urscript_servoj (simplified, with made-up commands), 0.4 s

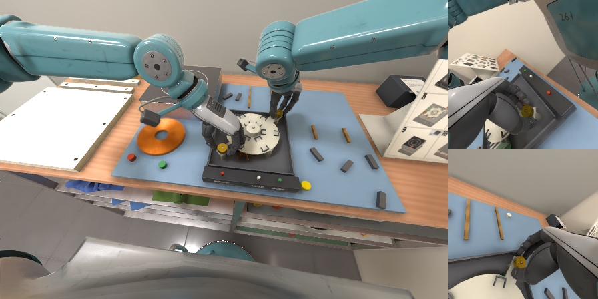R joints 126 14 -117 96 83 -89 126, 551 -111 75, 0 0 -100, 67 -74 0, 27, tips 14 25 124, 24 67 125, 6 68 125. L joints 115 40 -100 120 110 -49 -20, 394 45 75, 1 1 -100, 6 100 1, 27, tips 16 -25 125, 25 -68 126, 6 -68 125. Torso joints 237. Base. Camera 169 10 390, 57 7 -82, 13 -99 0
right: servoj([2.2048, 0.2365, -2.0468, 1.6819, 1.4405, -1.5570, 2.2067])
right: rq_move(183)
right: set_thumb([0.014, 0.025, 0.124])
right: set_index([0.024, 0.067, 0.125])
right: set_middle([0.006, 0.068, 0.125])
left: servoj([1.9995, 0.6930, -1.7525, 2.0910, 1.9139, -0.8484, -0.3441])
left: rq_move(182)
left: set_thumb([0.016, -0.025, 0.125])
left: set_index([0.025, -0.068, 0.126])
left: set_middle([0.006, -0.068, 0.125])
set_torso([0.237])
set_base([0.000, 0.000, 0.0000])

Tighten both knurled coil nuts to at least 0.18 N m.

right: servoj([2.2225, 0.5156, -2.0429, 1.9305, 1.1927, -1.1403, 1.5711])
right: rq_move(179)
right: set_thumb([0.015, 0.025, 0.124])
right: set_index([0.024, 0.068, 0.125])
right: set_middle([0.006, 0.069, 0.125])
left: servoj([2.1630, 0.6800, -1.8843, 2.3342, 1.2926, -0.8327, 0.8335])
left: rq_move(179)
left: set_thumb([0.015, -0.025, 0.125])
left: set_index([0.024, -0.068, 0.125])
set_base([0.000, 0.000, -0.0003])
